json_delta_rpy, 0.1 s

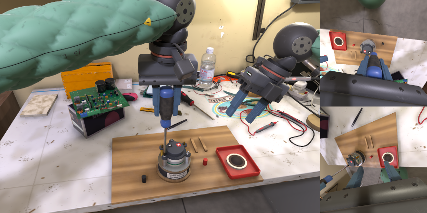R 627 -362 923, 15 40 -91, -33 -84 -42, 60. L 668 -150 991, 0 0 -100, 47 88 0, 29. Camera 342 65 1261, 71 -43 -56, -52 -86 1

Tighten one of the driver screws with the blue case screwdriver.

{"left": {"rotation": {"roll": -0.1, "pitch": -0.1, "yaw": -0.7}, "grip": 0.00}}
